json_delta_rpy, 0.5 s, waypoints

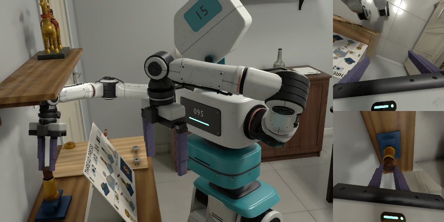R 582 -364 184, 26 22 -94, -64 77 0, 32. L 411 159 359, 0 0 -100, 0 100 0, 128. Base. Camera 892 840 810, -55 -76 -35, -80 60 -6

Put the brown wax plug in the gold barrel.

{"right": {"position": {"x": 0.2, "y": 0.0, "z": -14.1}, "grip": 0.21}, "base": {"forward": -0.2, "left": 0.0, "turn_left": 0.0}}
